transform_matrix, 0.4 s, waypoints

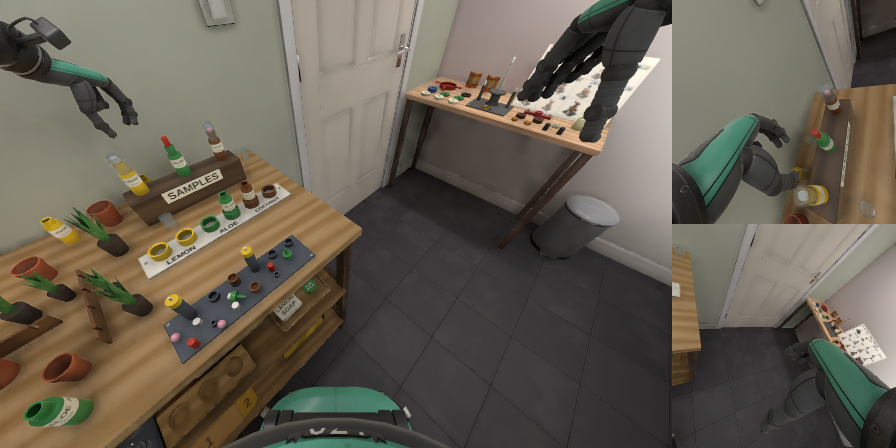R 425 -275 349, 0 -1 -100, 100 0 0, 96, tips 15 -12 123, 21 106 124, 4 106 125, -13 107 122, -28 104 102. L 628 482 235, 0 -1 -100, -100 2 0, 45, tips 15 -17 124, 24 -77 125, 6 -77 125, -10 -40 66, -21 -39 60. Base. Head 0 42. Camera 132 0 463, 66 0 -75, 0 -100 0
right matrix: 0.001 1.000 -0.004 0.425 1.000 -0.001 -0.009 -0.275 -0.009 -0.004 -1.000 0.349; gripper: 0.096; thumb: 0.015 -0.012 0.123; index: 0.021 0.106 0.124; middle: 0.004 0.106 0.125; ring: -0.013 0.107 0.122; little: -0.028 0.104 0.102
left matrix: -0.022 -1.000 -0.002 0.628 -1.000 0.022 -0.007 0.482 0.007 0.002 -1.000 0.235; gripper: 0.045; thumb: 0.015 -0.017 0.124; index: 0.024 -0.077 0.125; middle: 0.006 -0.077 0.125; ring: -0.010 -0.040 0.066; little: -0.021 -0.039 0.060
base: 0.000 0.000 0.000
head: 0.000 0.733

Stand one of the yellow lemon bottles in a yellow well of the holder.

right matrix: 0.001 1.000 -0.004 0.425 1.000 -0.001 -0.008 -0.275 -0.008 -0.004 -1.000 0.349
left matrix: -0.002 -1.000 0.003 0.646 -1.000 0.002 0.002 0.542 -0.002 -0.003 -1.000 0.167; thumb: 0.015 -0.016 0.124
